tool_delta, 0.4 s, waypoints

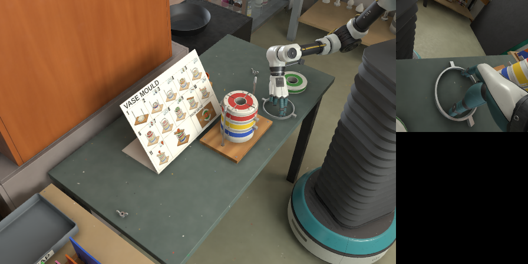R 357 1134 1245, -1 100 0, 8 0 -100, 95, tips 15 -6 125, 24 102 125, 6 106 126, -10 40 66, -22 39 60. Base. Camera 1148, 0 72 69, 100 0 0

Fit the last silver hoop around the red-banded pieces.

R500500485501501500501t502482493i500503499m499523492r500500500l500500500 B500500500
